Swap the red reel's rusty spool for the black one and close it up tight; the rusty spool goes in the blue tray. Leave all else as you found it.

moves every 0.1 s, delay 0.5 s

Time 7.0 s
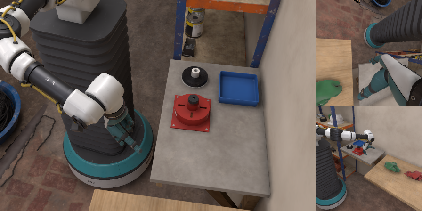C550 R487702381563572470468559574096t515488623i523606624m506606625r490540566l479539560e401634413

R533488491512527474500
R529485488512527475500
R525484486514528476500
R520485486515528477500
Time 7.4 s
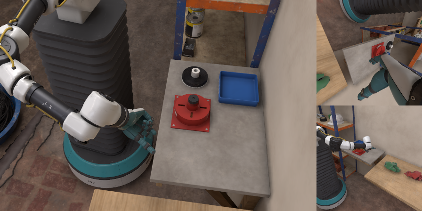C550 R501704384577553463509548587096t515488623i523606624m506606625r490540566l479539560e396653414

R516486485517528477500
R512487485518527477500
R509489486519527477500
R506492488520526478500
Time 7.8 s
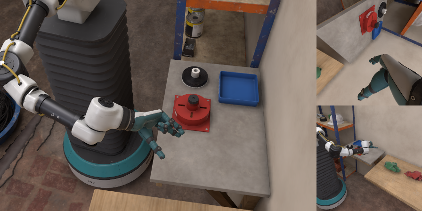C550 R513698378573535441556519581096t515488623i523606624m506606625r490540566l479539560e395668418

R503494490521525479500
R500498491522525479500
R499501494522525480500
R497504497522524481500
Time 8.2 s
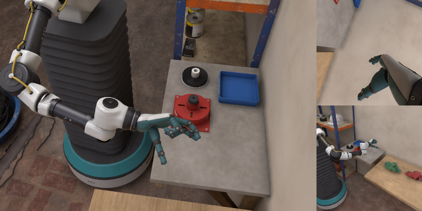C550 R518693370554533423584473547096t515488623i523606624m506606625r490540566l479539560e398683423

R496507501523523482500
R495510504523522483500
R494513507522521484500
R494514510521521485500
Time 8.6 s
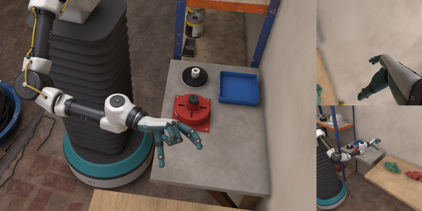C550 R516694366539544419581443508096t515488623i523606624m506606625r490540566l479539560e405696431

R494514513521520487500
R495513515520518488500
R495513517519518489500
R495511518517517490500
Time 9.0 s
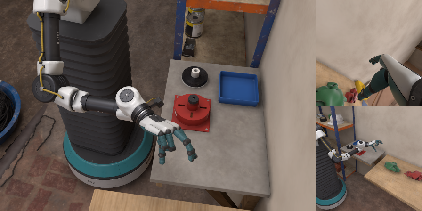C550 R514699367528562427561429463096t515488623i523606624m506606625r490540566l479539560e413705440

R496509519516516491500
R495509520515516492500
R495507520514515493500
R496506520514514494500
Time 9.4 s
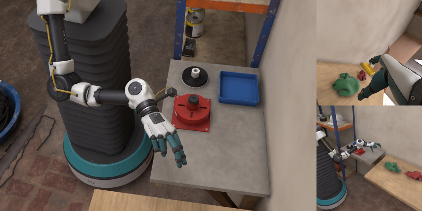C550 R511707374522579443529439427096t515488623i523606624m506606625r490540566l479539560e422711448

R497505520513513494500
R497505520512512495500
R497503519510510496500
R497503518509509497500
